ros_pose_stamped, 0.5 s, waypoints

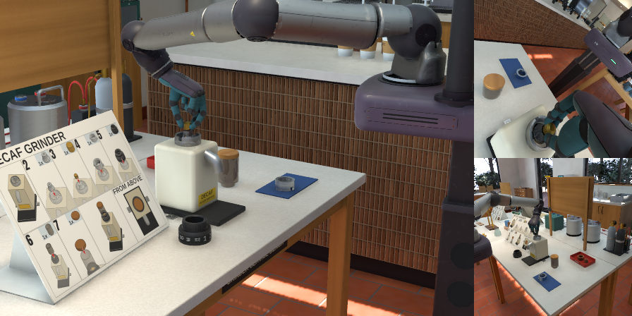R 566 71 221, 0 -2 -100, -94 -35 1, 11, tips 12 29 124, 24 54 126, 6 56 127, -10 43 56, -22 41 51. Base. Camera -215 1616 675, 37 -88 -30, -92 -39 1
pose: {position: {x: 0.5663, y: 0.0714, z: 0.2209}, orientation: {x: 0.822, y: -0.570, z: 0.005, w: 0.006}}
gripper: {position: 0.0106}
thumb: {thumb_x: 0.0116, thumb_y: 0.0293, thumb_z: 0.1237}
index: {index_x: 0.0236, index_y: 0.0542, index_z: 0.1259}
middle: {middle_x: 0.0062, middle_y: 0.0555, middle_z: 0.1267}
ring: {ring_x: -0.0100, ring_y: 0.0432, ring_z: 0.0556}
little: {little_x: -0.0218, little_y: 0.0414, little_z: 0.0509}
base: {forward: 0.0000, left: 0.0000, turn_left: 0.000}

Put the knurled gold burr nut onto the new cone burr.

pose: {position: {x: 0.5697, y: 0.0688, z: 0.2192}, orientation: {x: 0.362, y: -0.932, z: 0.003, w: 0.001}}
gripper: {position: 0.0000}
thumb: {thumb_x: 0.0156, thumb_y: 0.0421, thumb_z: 0.1208}
index: {index_x: 0.0215, index_y: 0.0456, index_z: 0.1225}
middle: {middle_x: 0.0052, middle_y: 0.0454, middle_z: 0.1216}
ring: {ring_x: -0.0102, ring_y: 0.0435, ring_z: 0.0553}
little: {little_x: -0.0213, little_y: 0.0414, little_z: 0.0510}
base: {forward: 0.0000, left: 0.0001, turn_left: 0.000}
